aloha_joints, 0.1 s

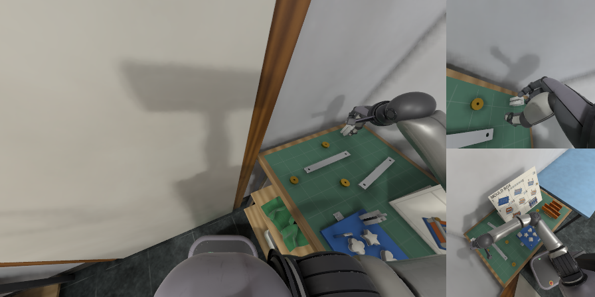R joints 160 89 33 100 -111 -68 25, 489 -450 894, 4 -15 -99, 97 -24 8, 25, tips 13 13 105, 12 65 105, 6 37 62, -8 34 55. Torso joints 616. Base. Head 0 54. Camera 123 -3 1279, 58 0 -81, 0 -100 0
[2.784, 1.551, 0.578, 1.752, -1.939, -1.180, 0.439, 0.31, 0.013, 0.013, 0.105, 0.012, 0.065, 0.105, 0.006, 0.037, 0.062, -0.008, 0.034, 0.055, 0.616, 0.000, 0.000, 0.000, -0.001, 0.949]

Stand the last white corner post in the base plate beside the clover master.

[2.604, 1.447, 0.659, 1.496, -1.655, -0.955, 0.014, 0.32, 0.013, 0.013, 0.105, 0.012, 0.066, 0.105, 0.006, 0.037, 0.062, -0.008, 0.034, 0.055, 0.615, 0.000, 0.000, 0.000, -0.001, 0.949]
